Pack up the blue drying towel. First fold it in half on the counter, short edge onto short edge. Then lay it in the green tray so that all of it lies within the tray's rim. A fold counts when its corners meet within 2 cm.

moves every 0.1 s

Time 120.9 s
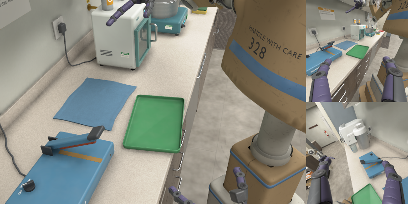C538 R482586456459533415423538552126t500426646i500574647e541599545 L529633349473520594596493529126t500575646i500426647e602597293

R502498500t500501500i500499500 L502499500
R500499497t500512500i500488500
R498500492e498488504
R498500491t500511499i500489499e499486505
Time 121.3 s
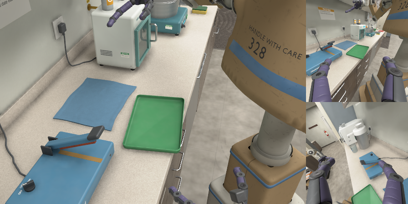C538 R481586454459533415423538552109t500437646i500563647e540597545 L529633349473520594596493529126t500575646i500426647e602598293

Rt500507499i500490499
Rt500506500i500489500
Rt500505500i500488500
Rt500506500i500488500
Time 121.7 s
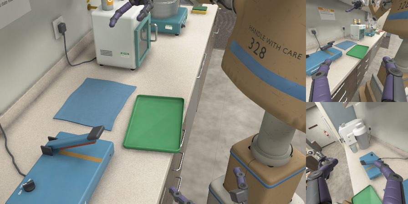C538 R481586454459533415423538552089t500444646i500550647e541595546 L529633349473520594596493529126t500575646i500426647e603598293

Rt500507500i500488500
Rt500508500i500488500
R501498499499500499500t500508500i500488500
R501498498498501497500t500508500i500488500
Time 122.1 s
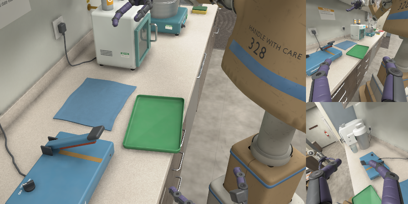C538 R481586453459533415424539551066t500454646i500536647e541595546 L529633349473520594596493529126t500575646i500426647e603598293

R501499497497502495500t500508500i500489500
R501499496495502492500t500508500i500495500
R500499495492503488500t500511500i500495500
R499499493490504485500t500512500
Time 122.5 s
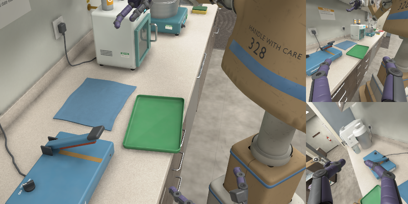C538 R481586451460531413433555550047t500465646i500528647e540595546 L529633349473520594596493529126t500575646i500426647e603598293

R498500492489504482500t500501500e498496501
R497501492488505479500t500507498i500486496e497494501
R497502491487506477500t500504500i500499500e497496501
R496502490484507473500t500509499i500491498e497497500
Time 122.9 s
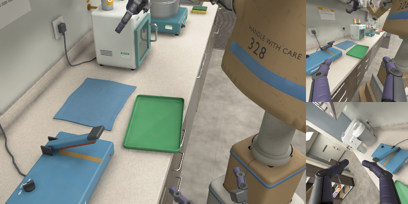C538 R479588447463527411459581541032t500472645i500521645e539594546 L529633349473520594596493529126t500575646i500426647e603598293

R495503491483508470500t500502501i500506502e497498500 L501498500
R494505491482508467500i500505501e497498500
R493507491481509465500e496497499
R491508492481510462500e496498500
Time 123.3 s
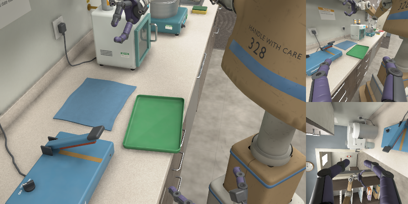C538 R475590443464521409511598518035t500473646i500525646e538593546 L528633349473520594596493529126t500575646i500426647e602597293

R491511494480511460500e495497499
R490514495479512458500e496497500
R489517496477513454500e496497500
R487520498476514453500e495497499
